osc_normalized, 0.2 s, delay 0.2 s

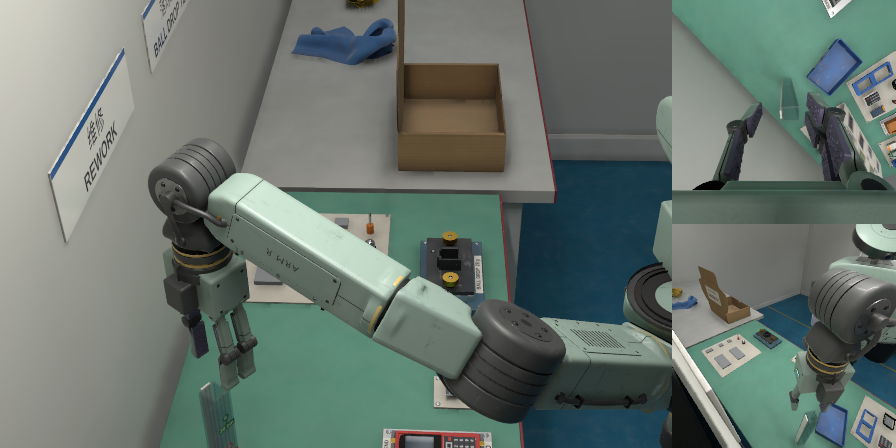R 778 -24 262, 0 0 -100, -64 77 0, 56. Base. Camera 716 845 1059, -8 -81 -58, -99 13 -4

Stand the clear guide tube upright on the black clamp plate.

[0.031, 0.060, -0.113, 0.001, -0.002, 0.072, 0.07, 0.000, 0.000, 0.000]
